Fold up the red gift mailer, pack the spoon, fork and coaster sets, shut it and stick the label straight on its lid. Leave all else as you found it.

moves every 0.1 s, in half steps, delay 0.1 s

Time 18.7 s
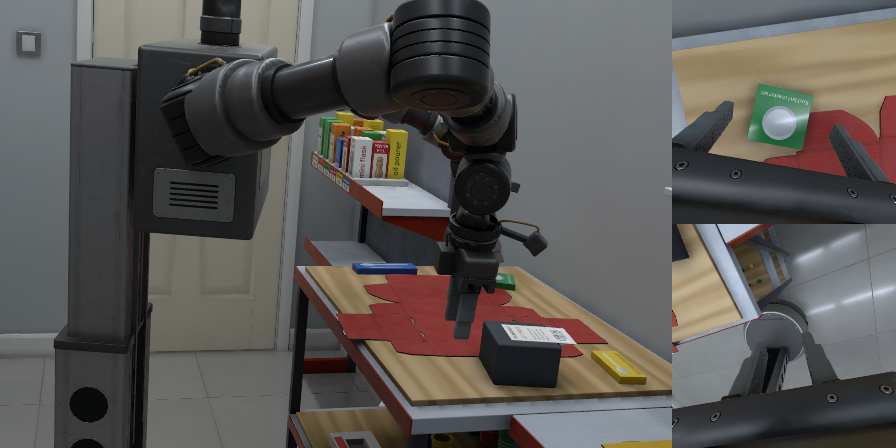C514 R553606535499598517506517402040e530510475 L609632745542591495487500401110e524542738

hold
hold
hold
hold
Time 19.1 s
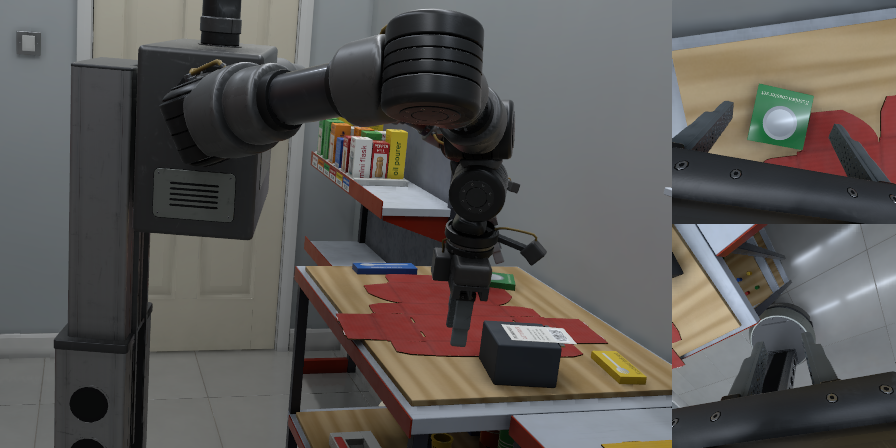C514 R553607534500599517501517401040e528514471 L609632745542591495487500401110e524542738

hold
R500500496 L499498497
R501500498 L499498497
hold
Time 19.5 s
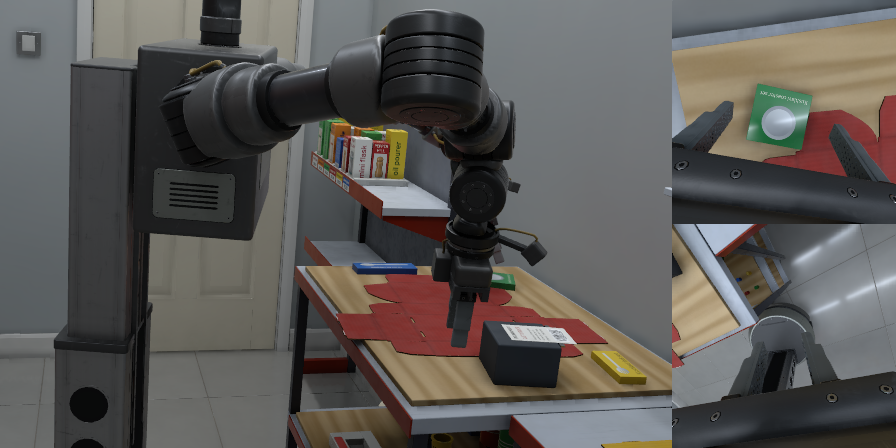C514 R553607533500599517501517401040e528514471 L609632744542591495487500401110e524542738

hold
L500500500
hold
L500518500500500500493
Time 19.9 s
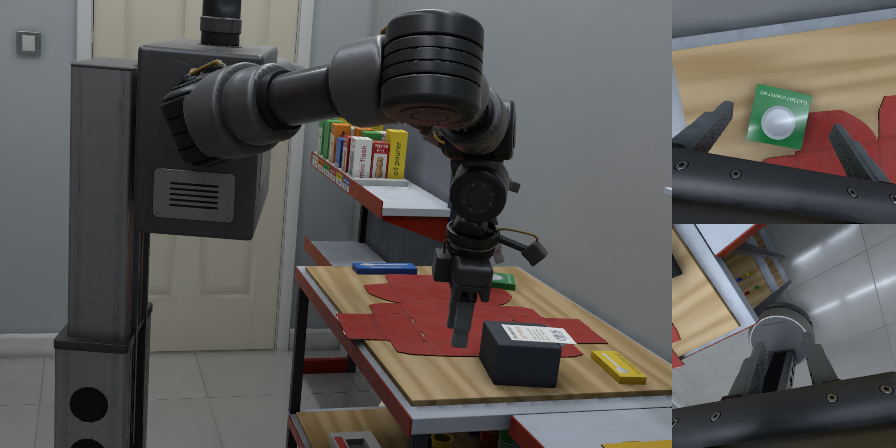C514 R553607533500599517501517401040e528514471 L609632744542591495487500401110e524542738

L501552498500498500500
L501572498
L503568499500498500500
L502546501
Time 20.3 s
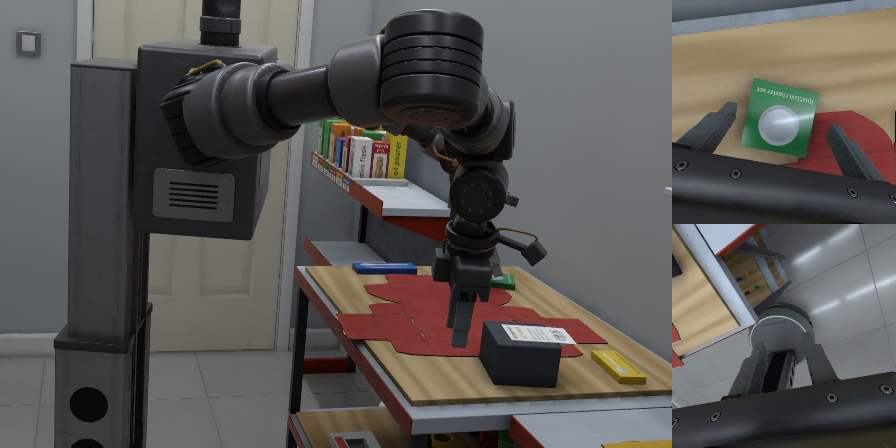C514 R553607533500599517501517401040e528514471 L609642744542591495488500401103e526547736

L500526500
L498508499501500498477
R498500499 L498502499
hold
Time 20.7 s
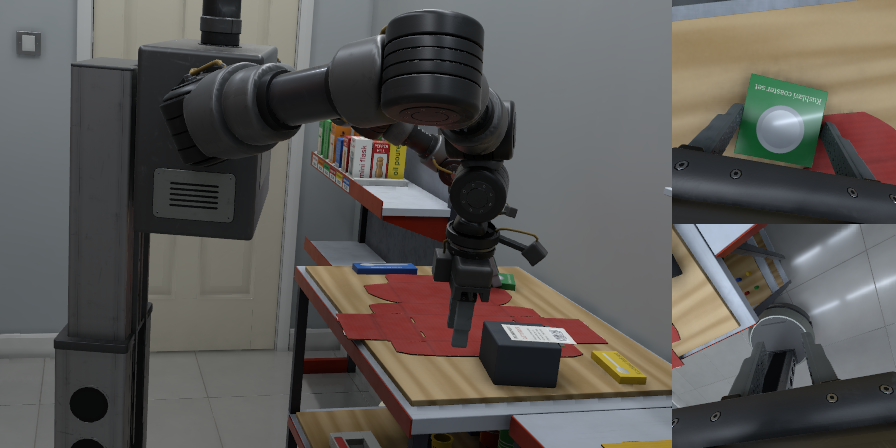C514 R553607533500599517501517401040e528514471 L609647744542591495488500401085e527552734

L500500500500500500493
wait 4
L501502503
hold
hold
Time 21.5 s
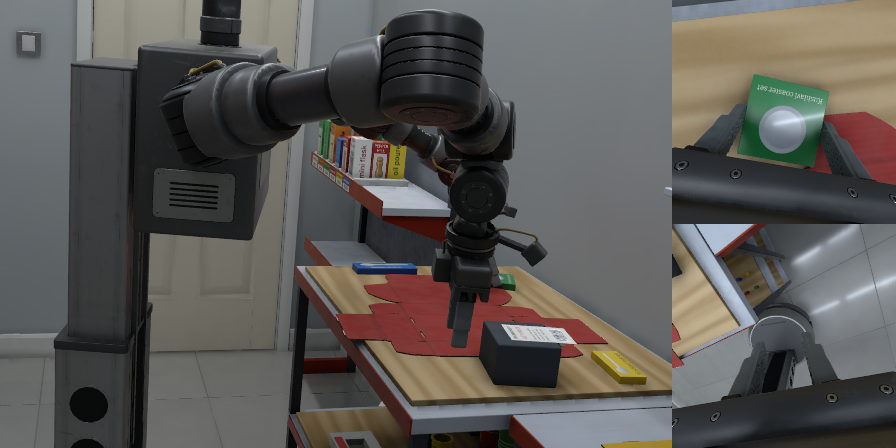C514 R553607533500599517501517401040e528514471 L610647744542591495488500401083e527552734

hold
L499484502
L500460500500502500500
L499416493500512500500
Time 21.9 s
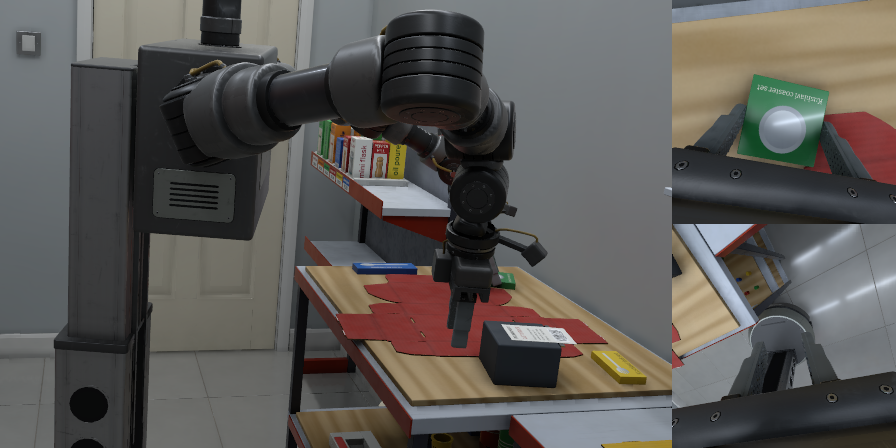C514 R553607533500599517501517401040e528514471 L610645745542591495488500401083e526552734

L492384479500526500500
L476392438500534500500
L460428397499536502500
L450464371499534502500e470460521
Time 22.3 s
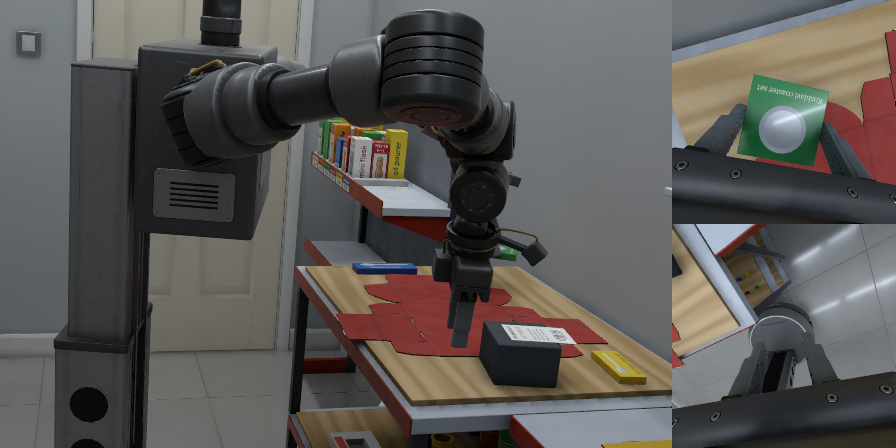C514 R553607533500599517501517401040e528514471 L607626737541590488471501404083e522539740

L450486362499534502500e484472510
L447498358499536502500
L445500357497536501500
L446500360498536499500
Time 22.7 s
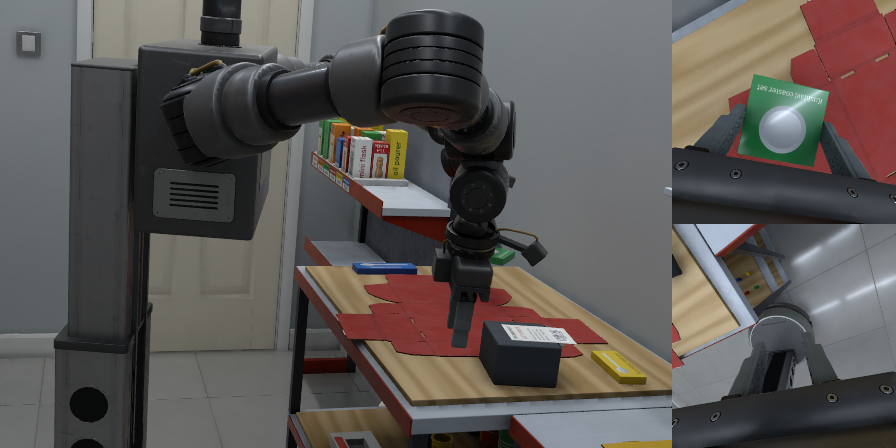C514 R553607533500599517501517401040e528514471 L597623709536591479449501414083e518533742

L447500358498534499500
L447498358499534502500e536490470
L447498358499534502500e545488461
L448498361500536500500e551492453
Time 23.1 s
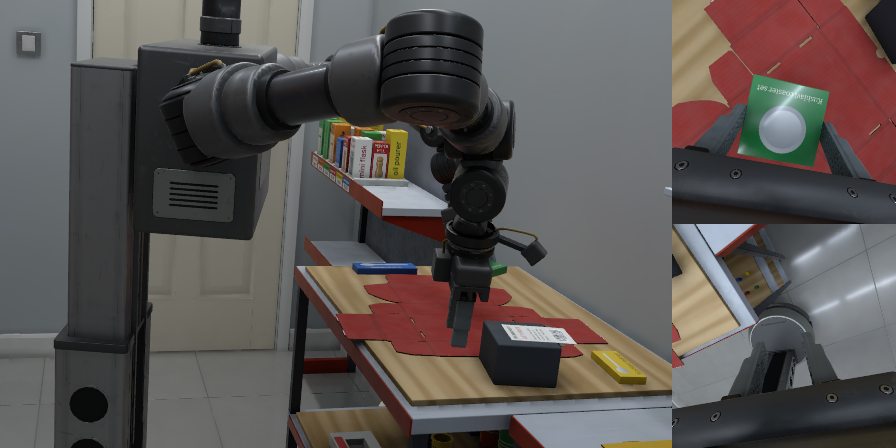C514 R553607533500599517501517401040e528514471 L586623681530591471430500428083e522532739

L446500360500536500500e552498449
L448500361500534500500e561496436
L448500361499534502500
L448498361497534501500
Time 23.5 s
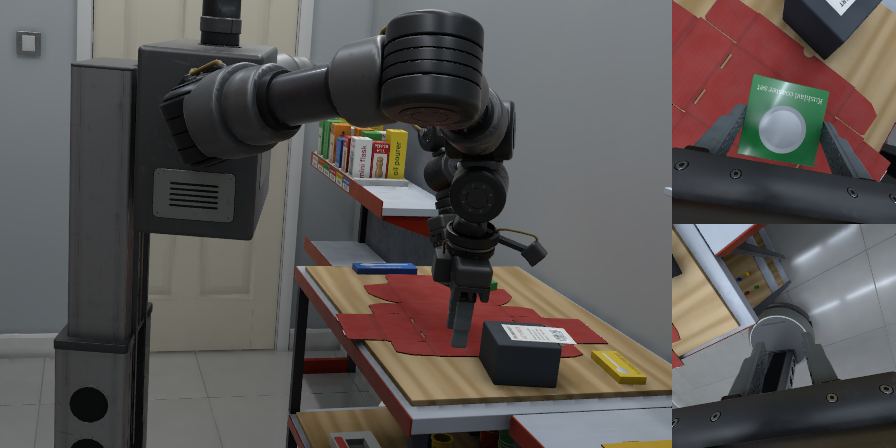C514 R553607533500599517501517401040e528514471 L575623653523591465415501447083e533531728

L445502362497536501500
L448498361498534499500e560500395
L448502361500534500500
L449516364500534500500
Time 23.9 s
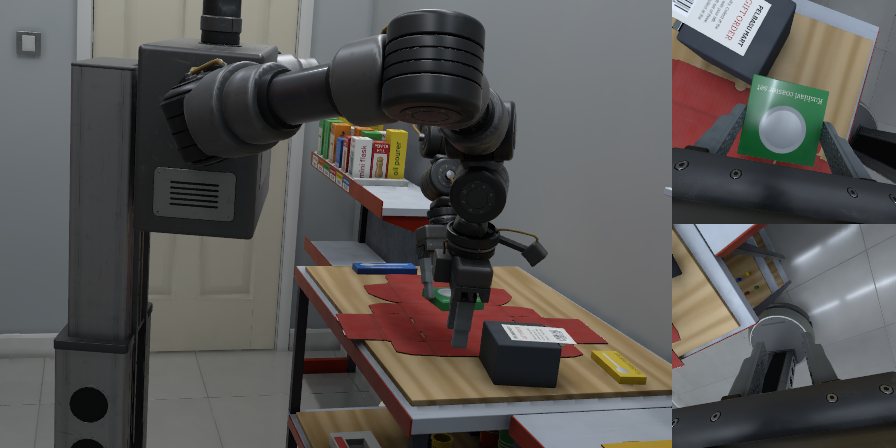C514 R553607533500599517501517401040e528514471 L565623625513591460405500469083e545531710

L453538374500534500500
L467582414500534500500
L483612457498532499500e513584449
L493598490498520499500
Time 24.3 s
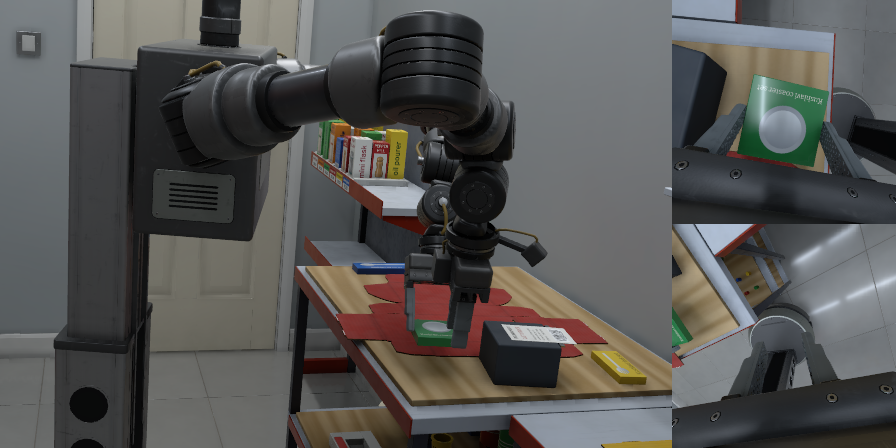C514 R553607533500599517501517401040e528514471 L557634603503591459400500493083e554538688

L499564502
L500532504
L499516502500500500515
L500506500
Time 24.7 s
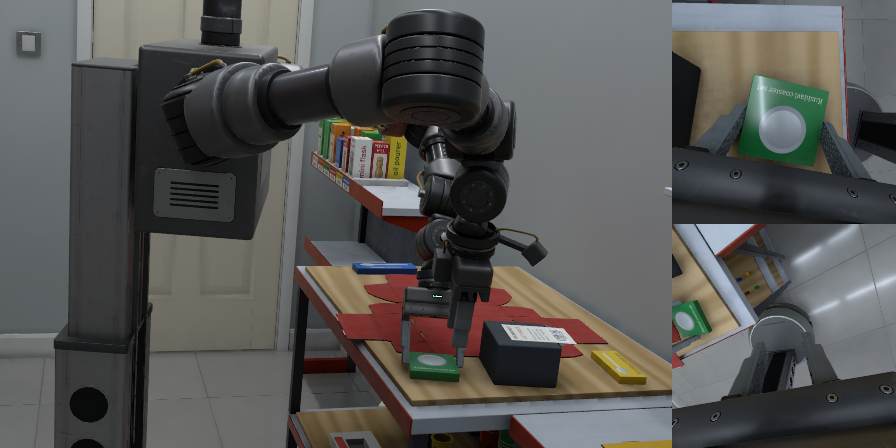C514 R553607533500599517501517401040e528514471 L556647602501591458400500499083e554549684

hold
hold
hold
hold
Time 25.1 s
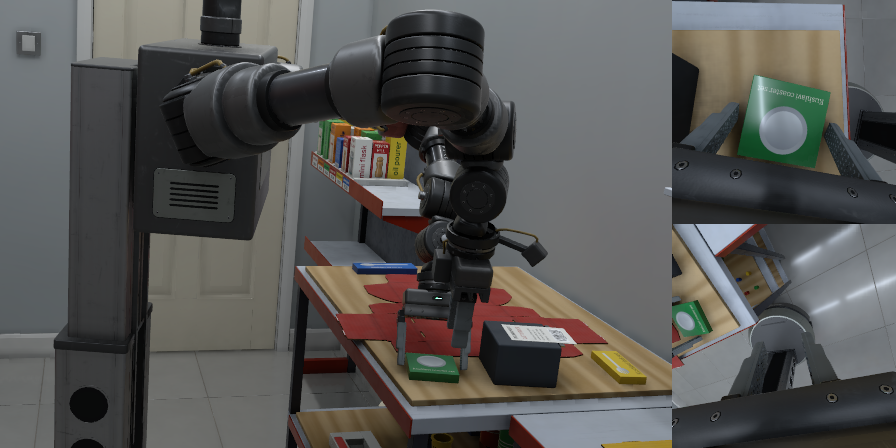C514 R553607533500599517501517401040e528514471 L556647602500591458400500499098e554550684

hold
L500476500
L499454511500496500500
L494458559502480501500
L490478612503462504500
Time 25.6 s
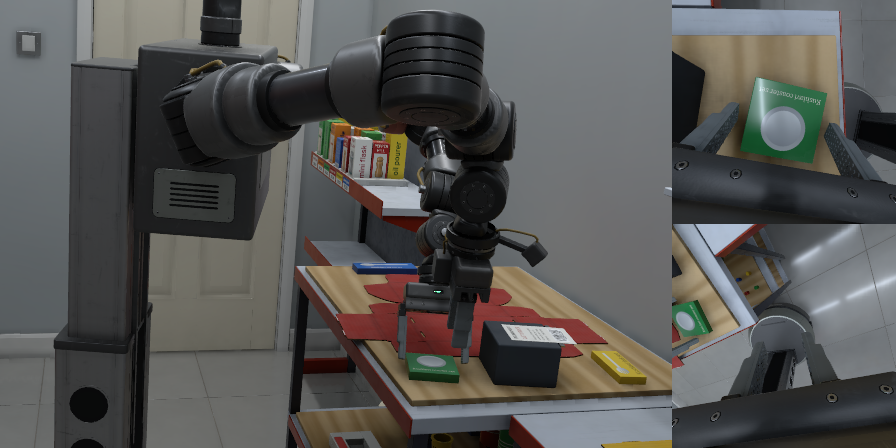C514 R553607533500599517501517401040e528514471 L556643603501591458400500498098e554547686

L488490644503450504500e456484627
L487492651503448504500
L486492648503448504500
L486492644502450505489
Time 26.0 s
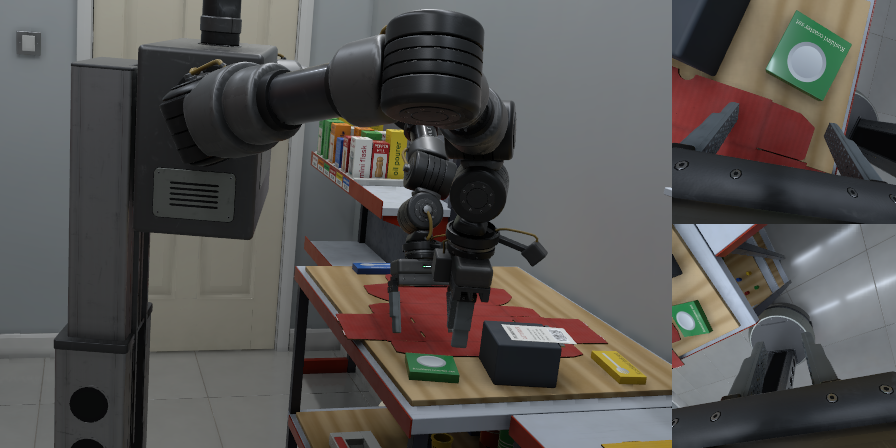C514 R553607534500599517501517401040e528514471 L554639628512591461405499468098e546543709

L486492644502448505500
L487492646503448504486e396500615
L487492646505448504500
L488492649505448504500
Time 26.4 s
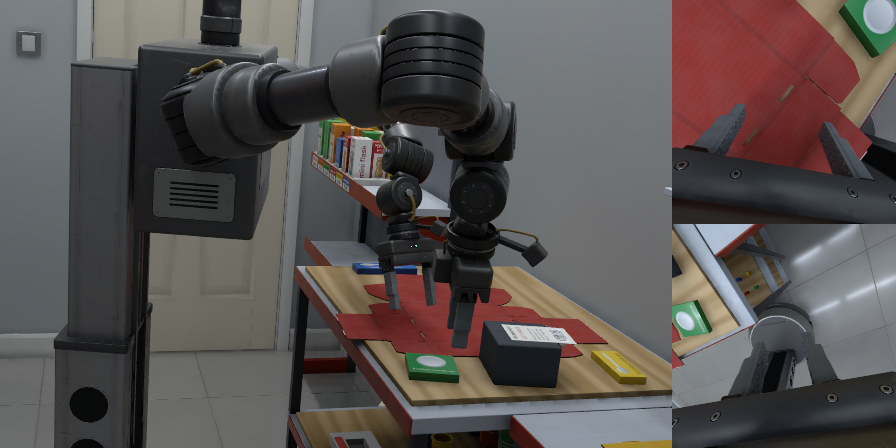C514 R553607533500599517501517401040e528514471 L552637657522592468423497437084e528542734

L489492647505448504500
L488492644503448504495
L486492644503450504500
L487492646505448504497
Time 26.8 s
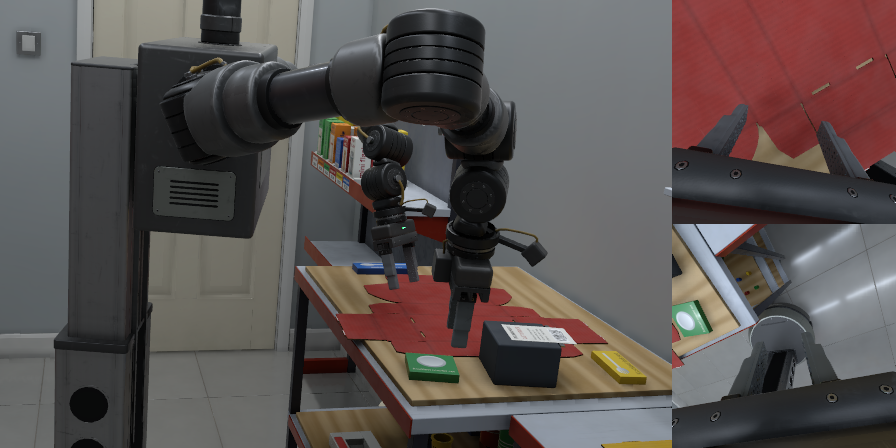C514 R553607533500599517501517401040e528514471 L549636687529594480451496413079e505541750

L489492647505448504500
L489492647505448504497
L490492645504448502500
L488492644504448502500
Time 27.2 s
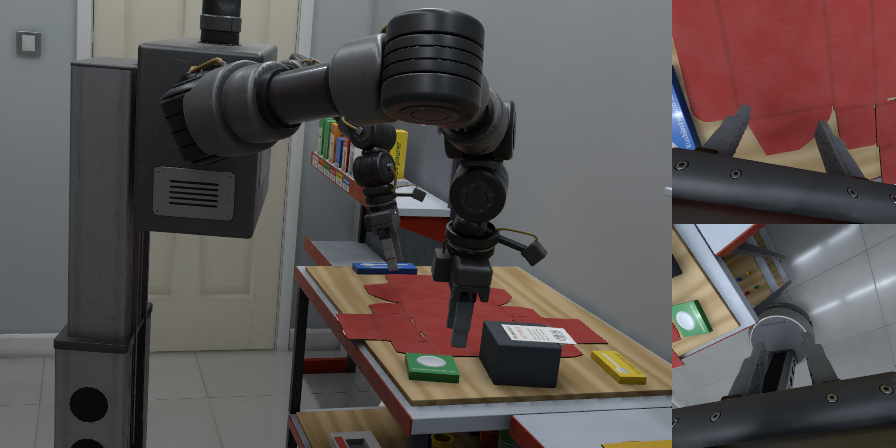C514 R553607533500599517501517401040e528514471 L546634717531595493485497401073e483541758

L488492644505450504500
L489492638505452504500
L494494588503468504500
L497498536502486501497
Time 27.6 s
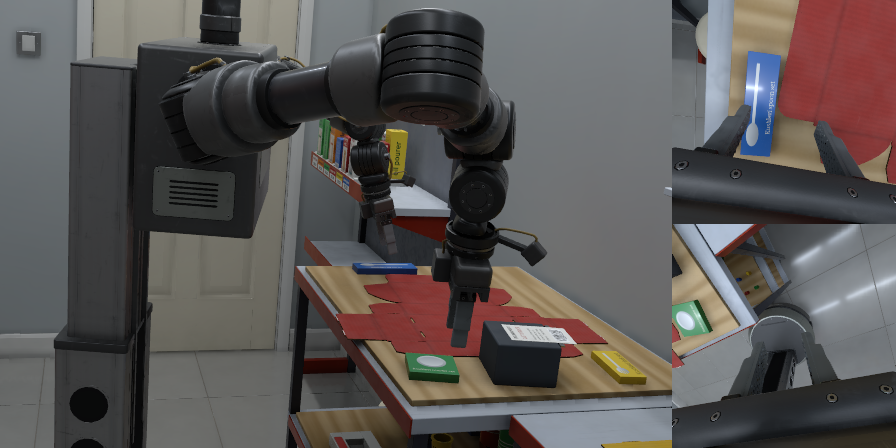C514 R553607533500599517501517401040e528514471 L544633746529596505520499402073e470541760

hold
hold
hold
hold
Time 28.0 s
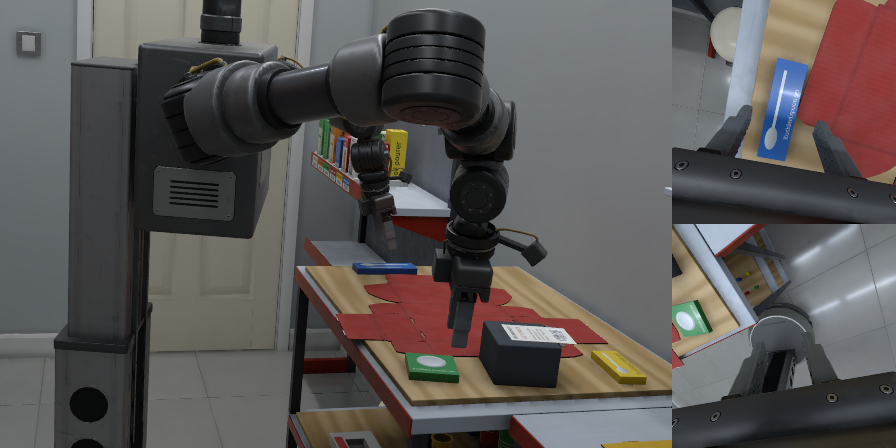C514 R553607533500599517501517401040e528514471 L543632751528596508526500404070e469541760

hold
L502534501500500500493
L502566501
L502574501
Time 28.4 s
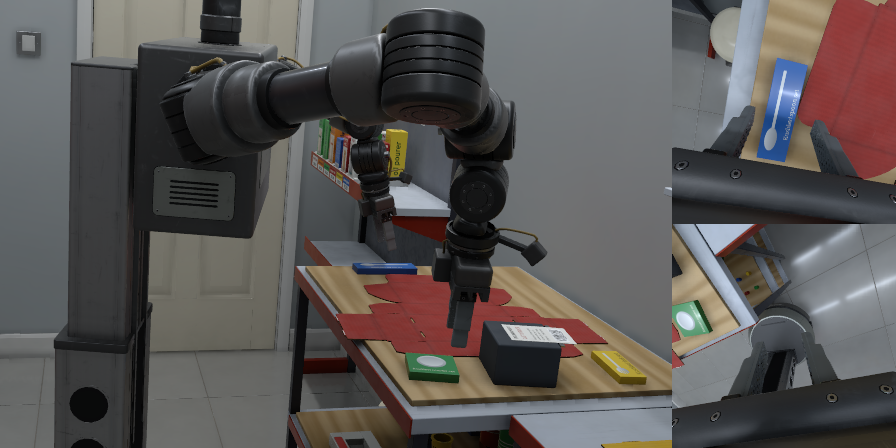C514 R553607533500599517501517401040e528514471 L544634751528596508526500404063e470542760

L502560501
L500536500
L497516501500498500477
hold
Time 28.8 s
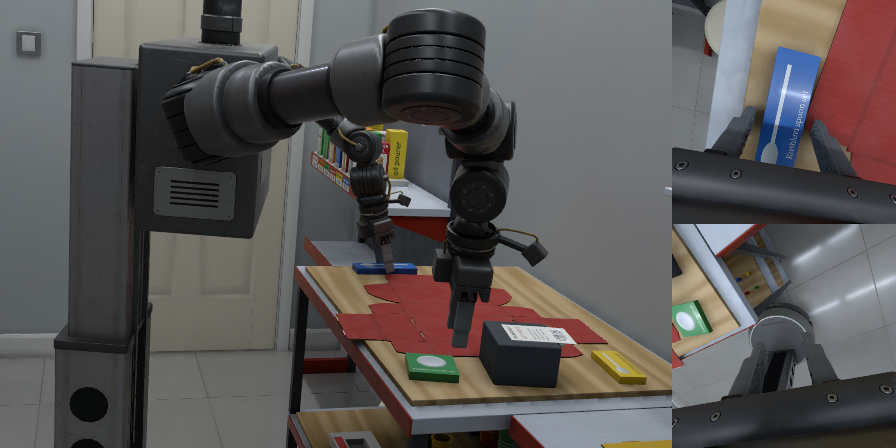C514 R553607533500599517501517401040e528514471 L544647751528596508526500404063e476544759

L501500498
hold
hold
L500500500500500500494
hold
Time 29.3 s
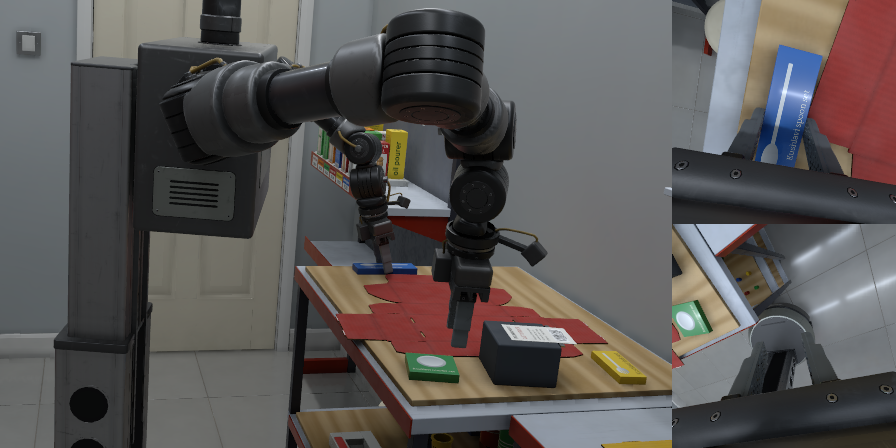C514 R553607533500599517501517401040e528514471 L544647751528596508527500404044e476544759

hold
L500482500
L500458500
L503416495500504500500
L502386481500506500500
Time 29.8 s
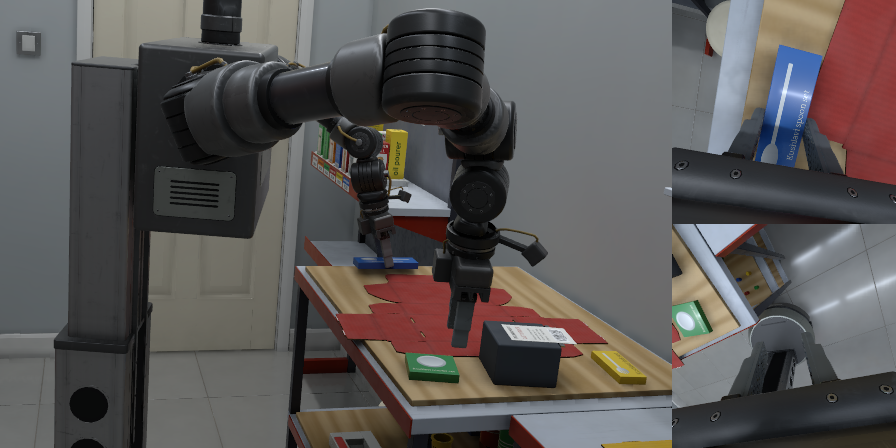C514 R553607533500599517501517401040e528514471 L544642751528596508527500404044e474543760

L508394440500506500500
L515426397500506500500
L520462368502506501500
L522484358500506500500e604482480
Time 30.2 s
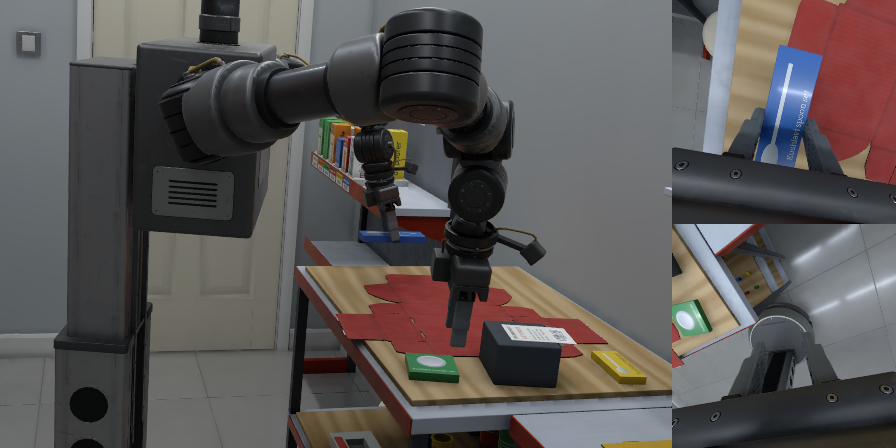C514 R553607533500599517501517401040e528514471 L546624737529595507523500403044e473540760

L521498355499508502500e625476468
L521498355499508502500
L520498357500506500500
L519498355498506499500
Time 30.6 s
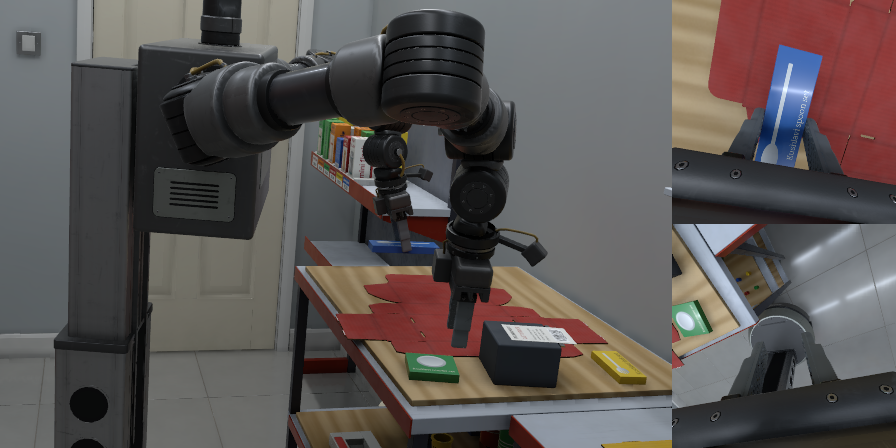C514 R553607533500599517501517401040e528514471 L550623708529596506518501402044e497536754

L519500355498506499500e648482401
L519500355499506502500e651466374
L520498357500506500500e638464359
L518498356500506500500e619470348
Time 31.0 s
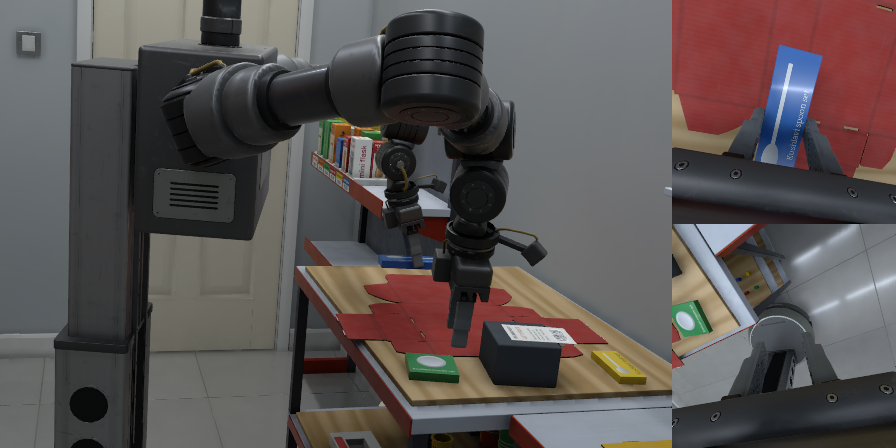C514 R553607534500599517501517401040e528514471 L554623679529596505514500401044e527532734

L512502356500506500500e600468337
L510498355500506500500e582468333
L506496355500508500500e563480337
L501498355498508499500e544494344
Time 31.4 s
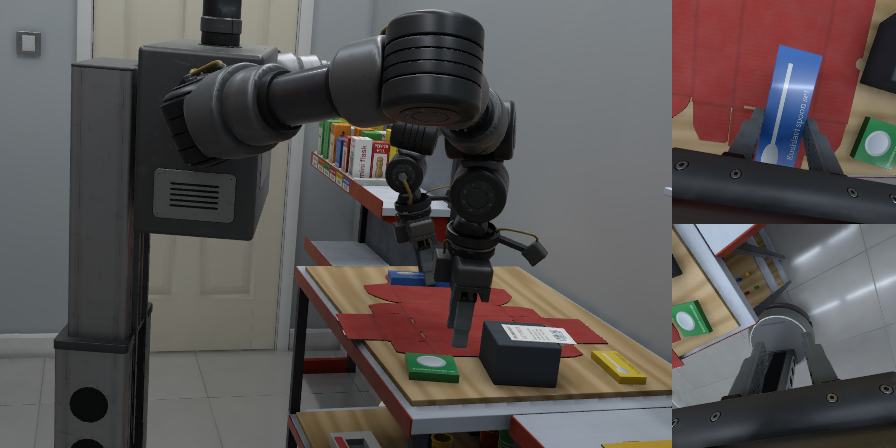C514 R553607533500599517501517401040e528514471 L557623650529596504510501401044e549526702

L497500355498506499500e529482344
L496500357498506499500e514476343
L495510359500506500500e503496351
L495524363500508500500e497522369
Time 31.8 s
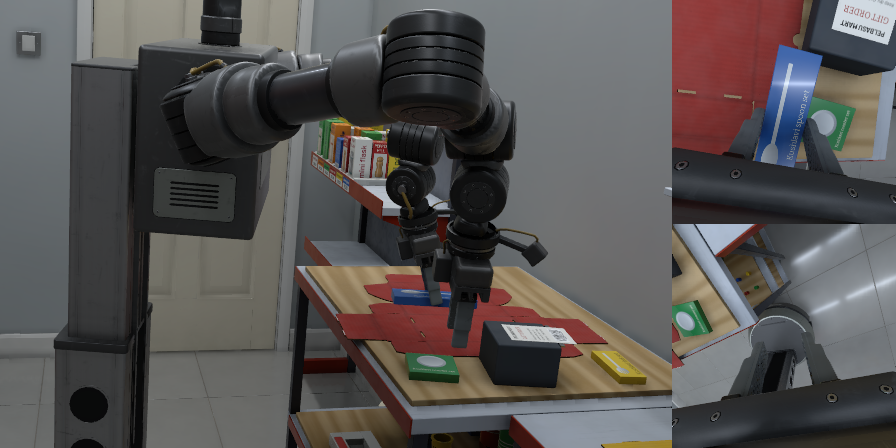C514 R553607533500599517501517401040e528514471 L557623621529596502505500400044e555523670

L495562396
L497594439498506499500e502596444
L498590477e503590479
L499560497
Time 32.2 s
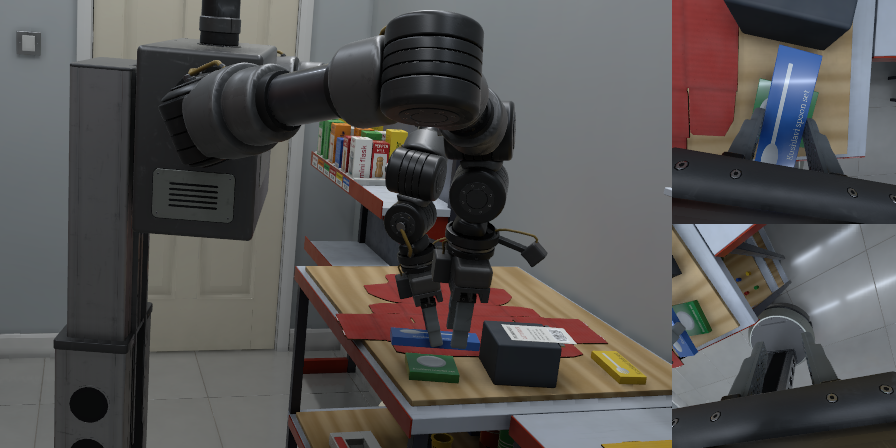C514 R553607533500599517501517401040e528514471 L556637602529596501502501400044e555533648

L500532504
L499516502500502500515
hold
hold
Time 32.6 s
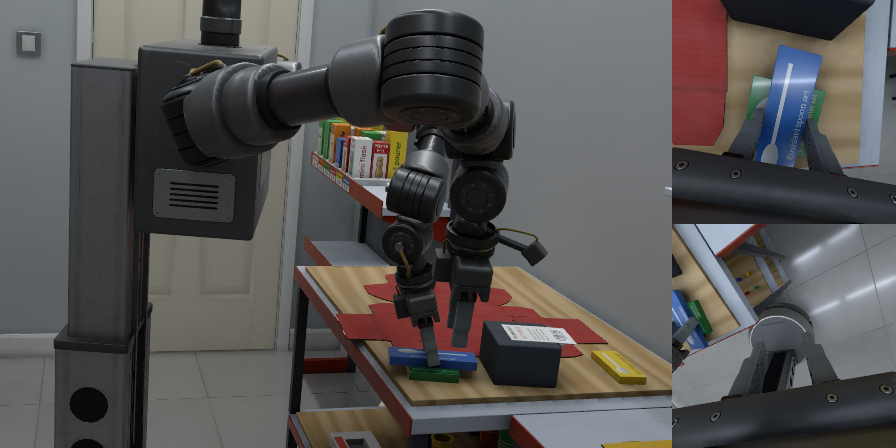C514 R553607533500599517501517401040e528514471 L556643602529596500500500400048e555542648

hold
hold
hold
hold
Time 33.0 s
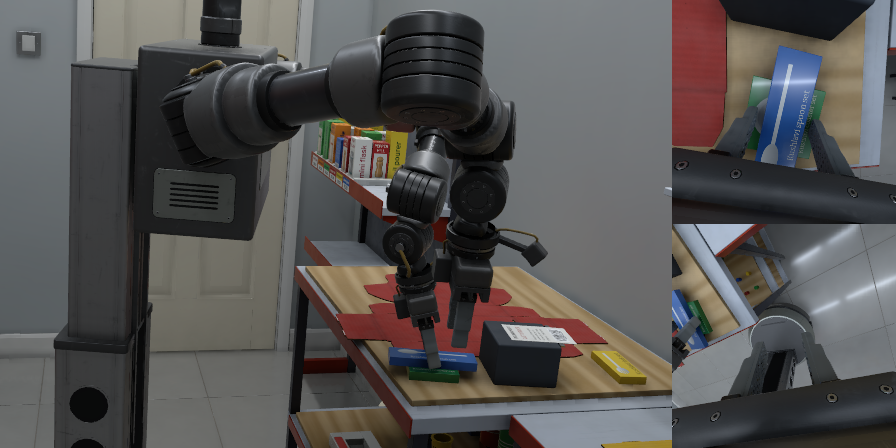C514 R553607533500599517501517401040e528514471 L556643602529596500500500400059e555542648

L500456500
L500412500
L500386500
L497392501e489400504
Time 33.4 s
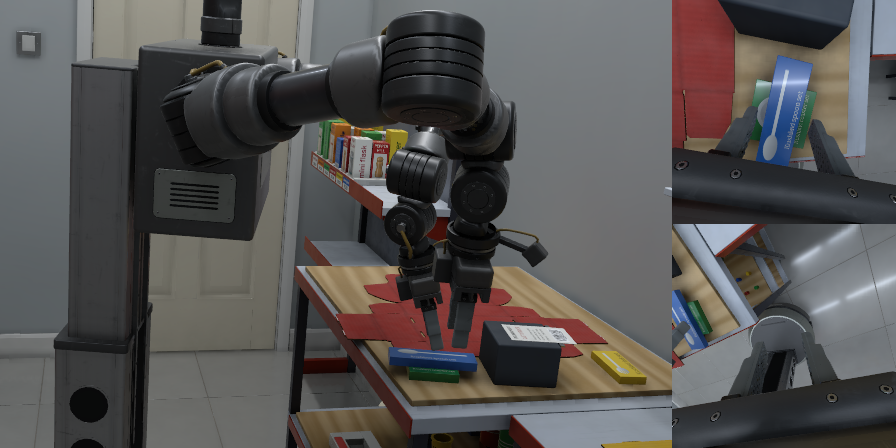C514 R553607533500599517501517401040e528514471 L556632602529596500500500400059e555535649

L499430502e489426499
L500472500
hold
hold
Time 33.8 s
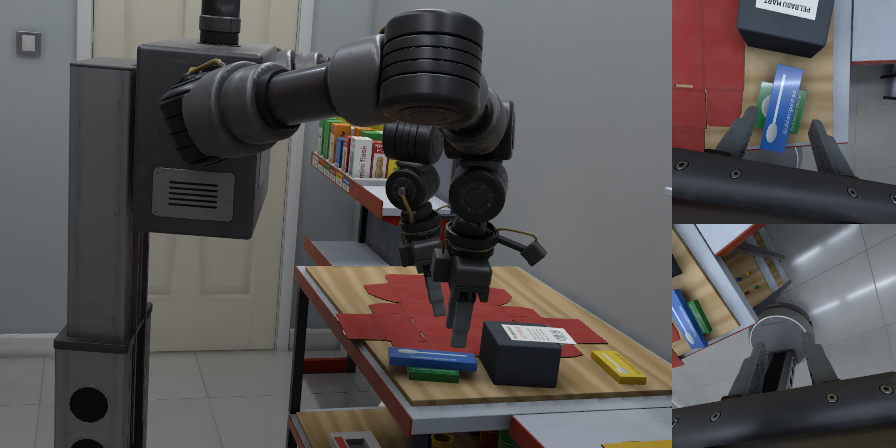C514 R553607533500599517501517401040e528514471 L556620602530596500500500400059e554521650

hold
B500500503
B500500511
B500500523
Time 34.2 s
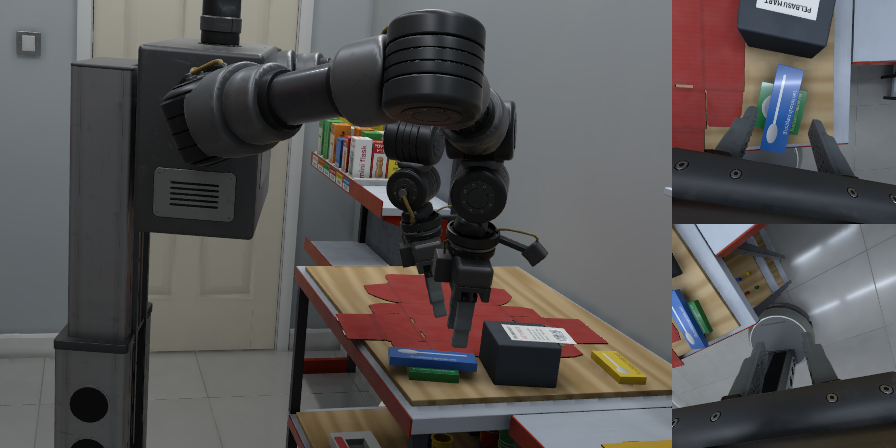C514 R553607534500599517502517401040e528514471 L556620603529596500501500400059e554521650

L501500503 B500500535
R502500505 L502500505500498500500 B500500545
B500500554
R500498504 B500500563
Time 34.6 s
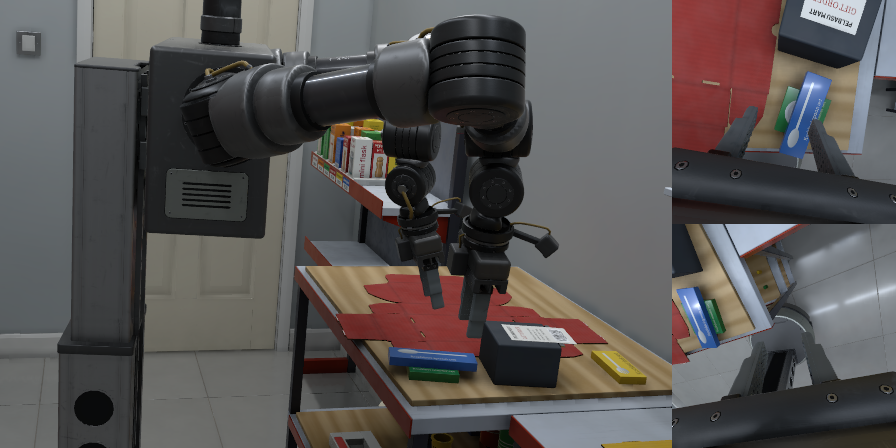C514 R560607547498599517513517402040e540514480 L555620616529596504513500401059e548521660

B500500569
L499500502 B500500574
L498500504 B500500576
R499500502 B500500578
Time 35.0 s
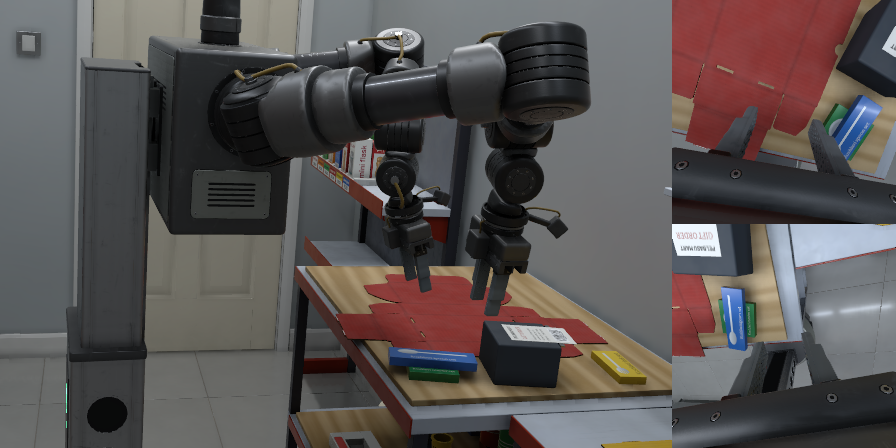C514 R569607573494599516533517407040e563514502 L550620639528596510534500406059e534521680

B500500576
B500500573
B500500568
B500500561
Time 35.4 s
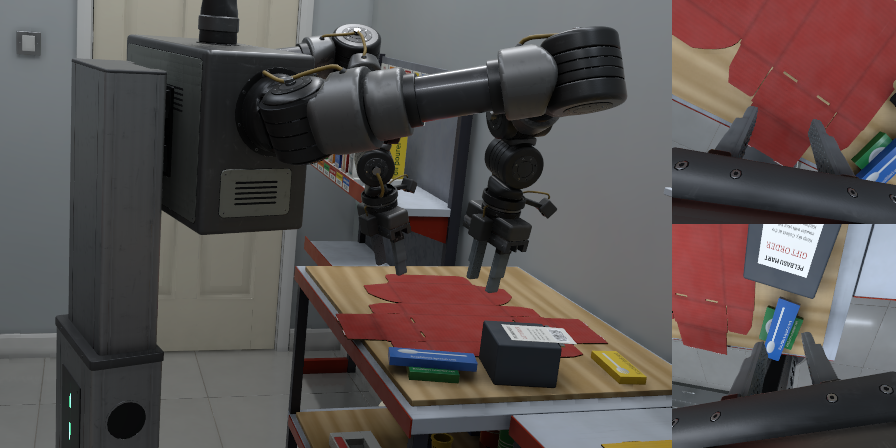C514 R572607602491599514554517417040e583514532 L538621662525596516554500416059e513521698

B500500553
B500500545
R499500497 L501500498 B500500533
R500500496 L502500496 B500500522
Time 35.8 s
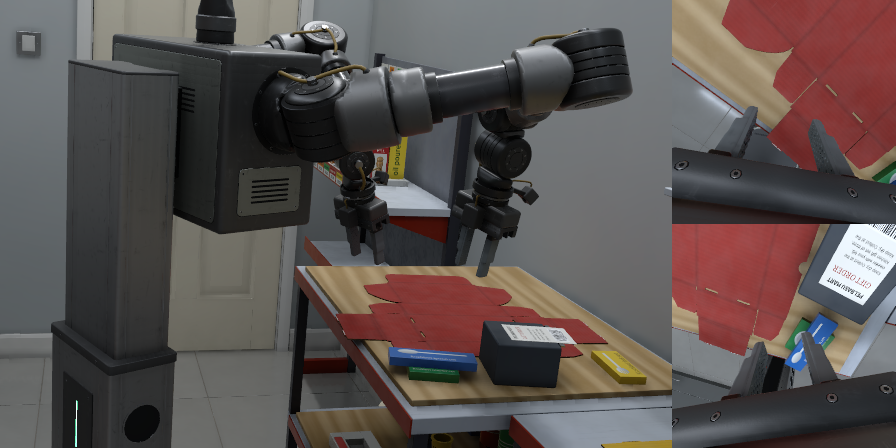C514 R570607621489599513566517426040e592514556 L527621675522596520566500425059e496521708

B500500510
R502500496
R502500496
hold
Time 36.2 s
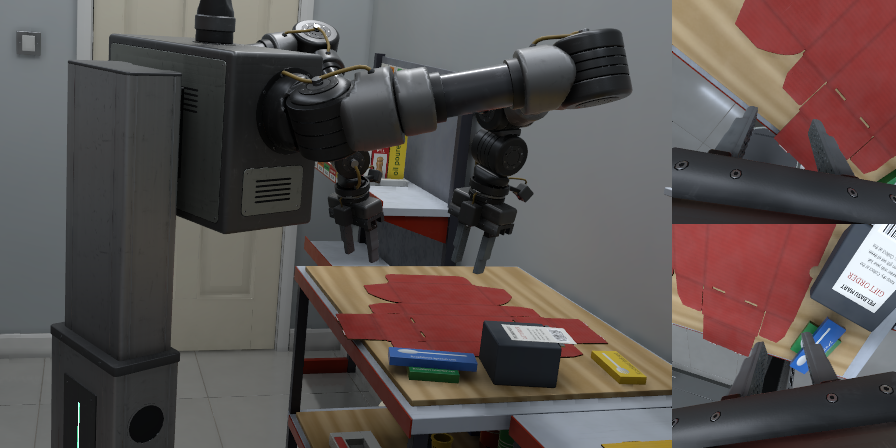C514 R570607624488599512568517428040e594514562 L525621677521596520569500427059e492521710

L500500500
hold
hold
hold
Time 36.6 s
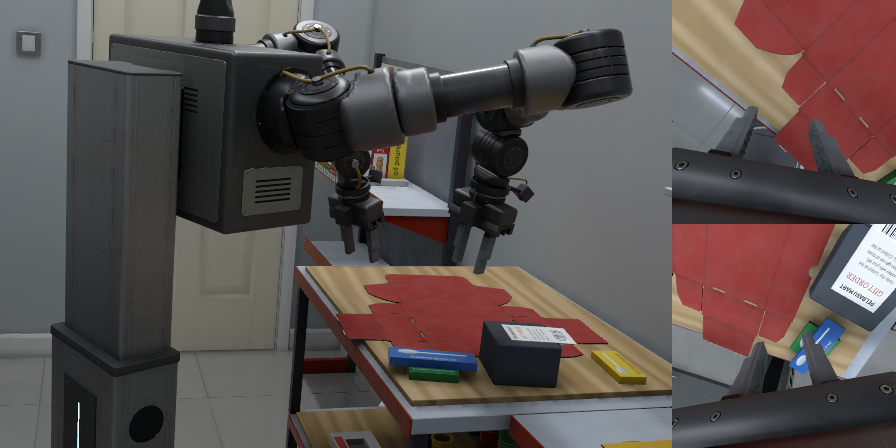C514 R570607624488599512568517428040e594514561 L526621677521596520569500427059e492521710

R518518542502514501493
R535536585504530502486 L500502500497494501480
R543546611503536504500 L505518504489464504500
R545546616503538504488 L510536507479430508461
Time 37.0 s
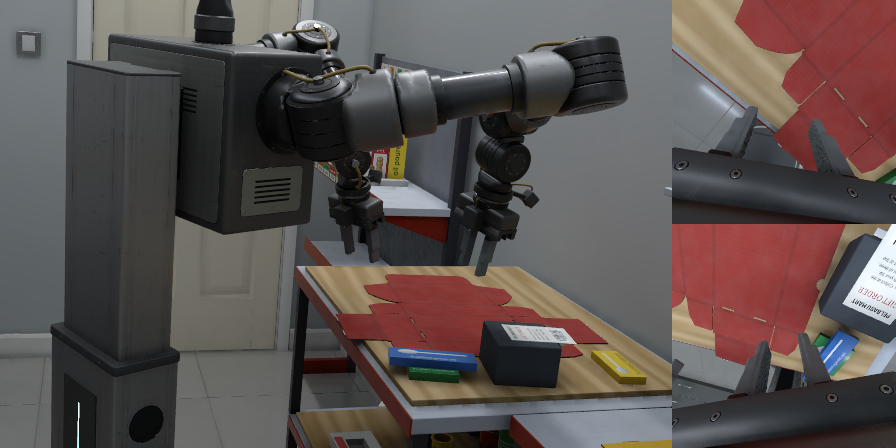C514 R574611634489598515558519421027e595516567 L526621677520596520571500430059e492522710

R546546614504538502500e495534590 L512544503474412508500
R546544610504538500493e491532586 L511544501472408509460
R544544609506538501500 L509544500472406509470
R543544611505538503495 L510542502474412508500
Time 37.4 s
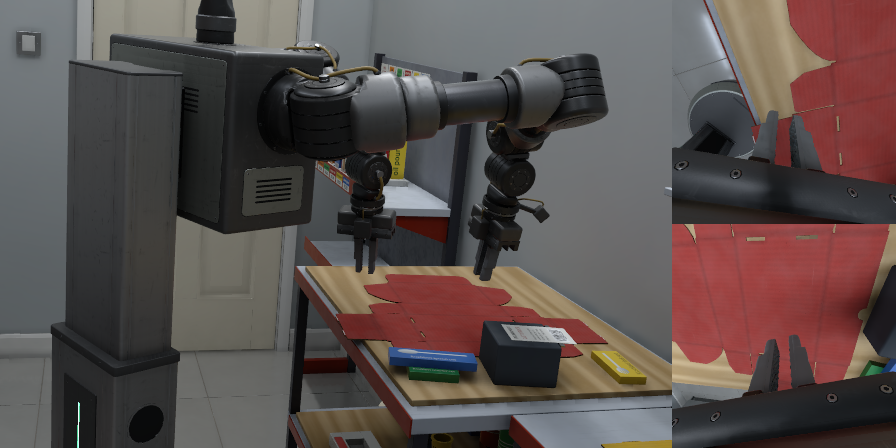C514 R584620656492598519535521409013e594524586 L528630677505599509599497483008e492531713

R545544612504538502500 L506528505484444506500
R546544614504538502494 L504512502
R545546612504538500500 L500500500498496499500
R540542603506536501500 L499498497
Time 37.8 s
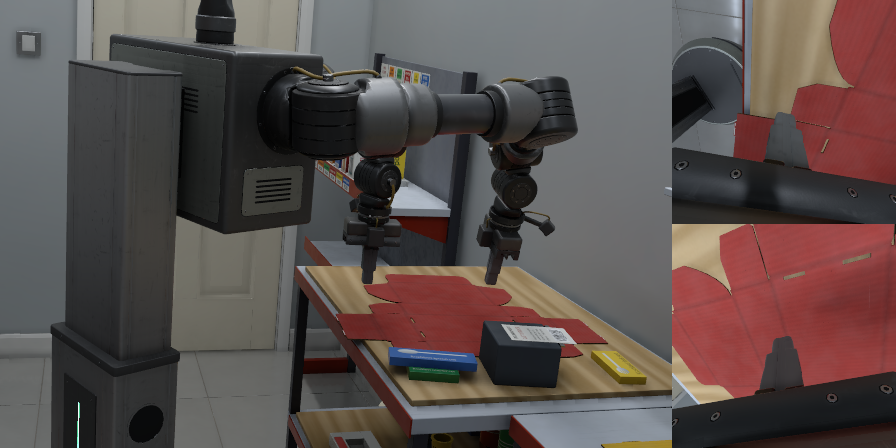C514 R593630679495597523510524403000e589534604 L529634678500600500599500517000e490540716

R526526567504524500500
hold
hold
hold
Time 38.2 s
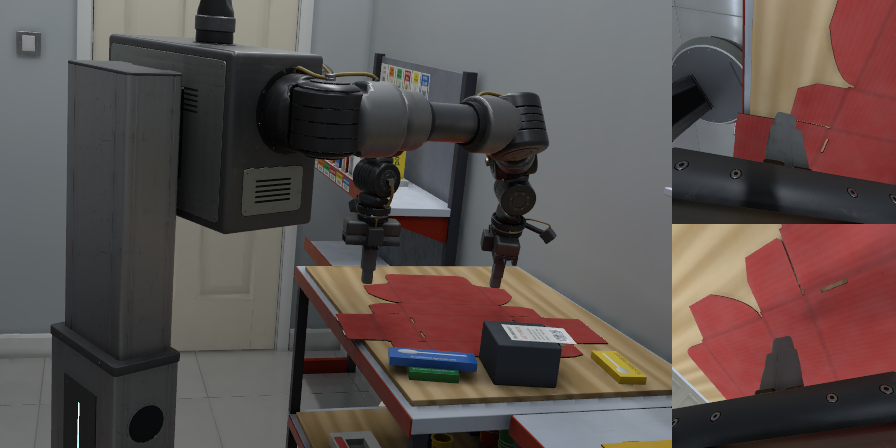C514 R597634690498597525497525403000e582542617 L529634678500600500599500517000e490540716

hold
hold
R498500504
R497500505
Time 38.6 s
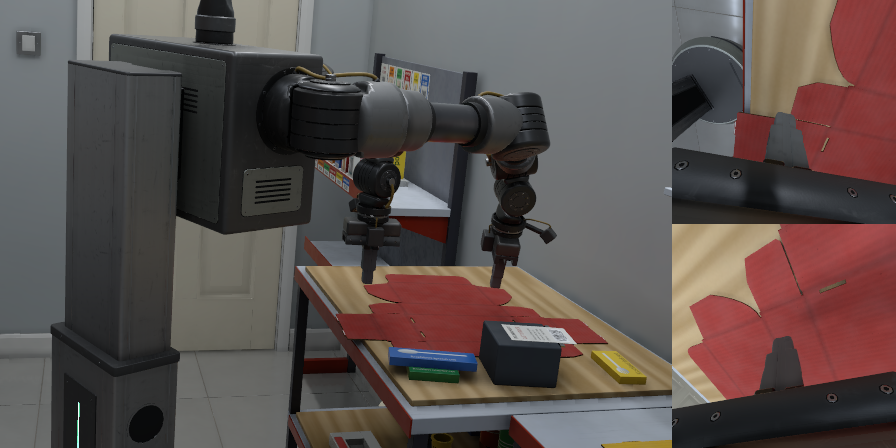C514 R597634690499597526497526403000e582542617 L529634678500600500599500517000e490540716

hold
hold
hold
R500542500 L500546500
R499578502 L500586500
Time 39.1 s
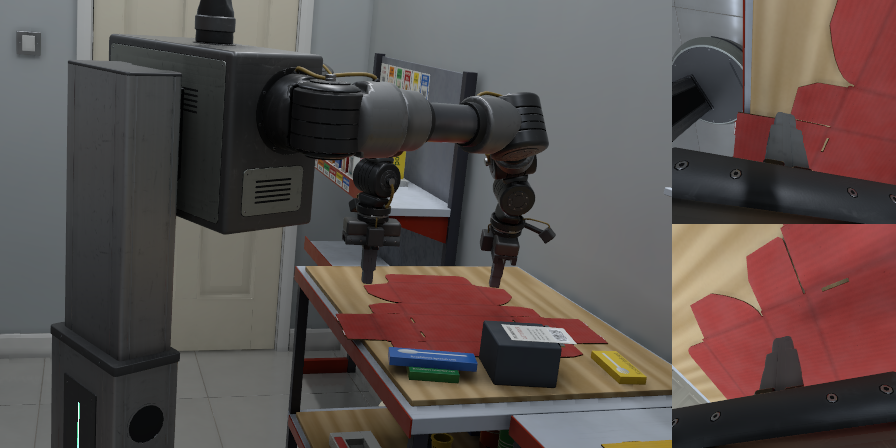C514 R597634690499597526497526403000e582542618 L529634678500600500599500517000e490540716

R499580502 L499574502
R503548504 L503530504e503514495
R500526500 L504514500
R497514496 L504520497
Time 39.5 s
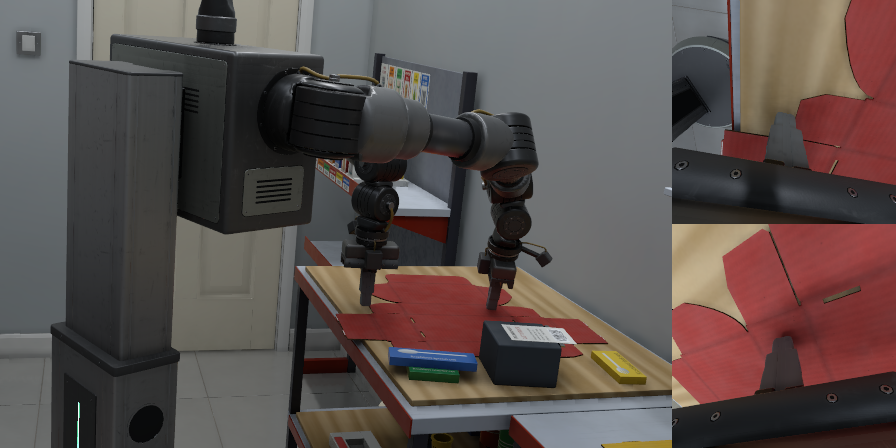C514 R597648691498597526497526403000e579552620 L529647678500600500599500517000e490549715

R497512496 L507518499
L511508505
L512504503
L512502503
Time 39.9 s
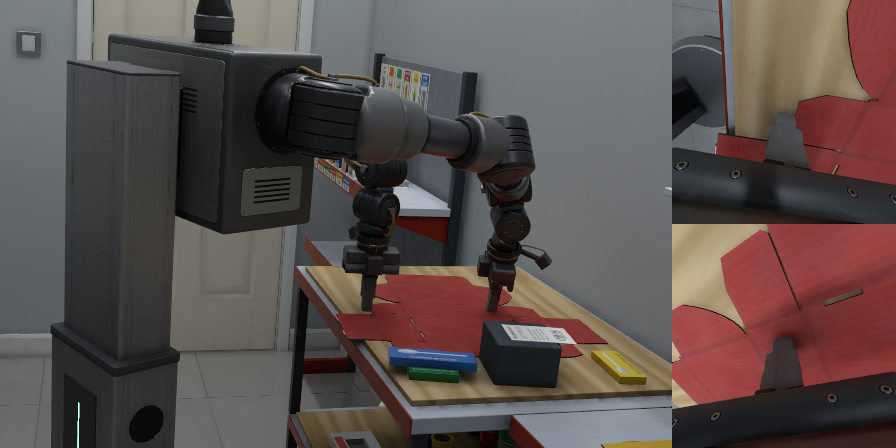C514 R597648691499596527497526404000e578553620 L530649678500600500599500517000e491550713

L512498503
L512490503
L512480503
L514474504
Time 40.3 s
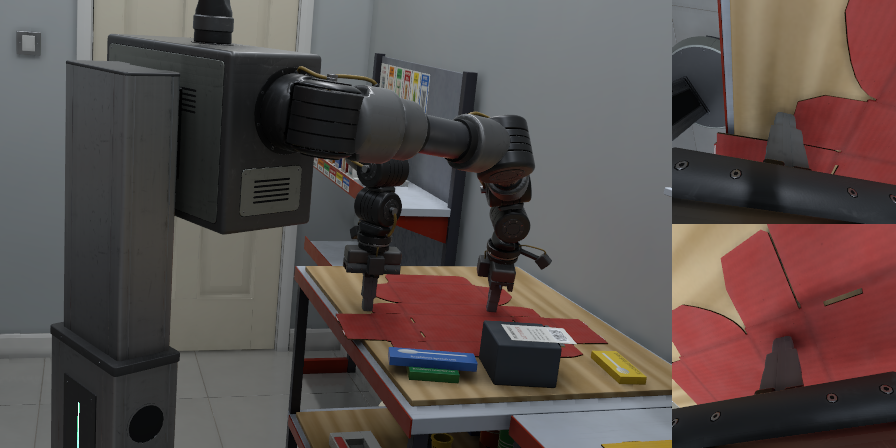C514 R597648691500596527497527404000e578553620 L531649678499600500599501517000e491550713

L518468504
L522464504
L531462505
L537464506
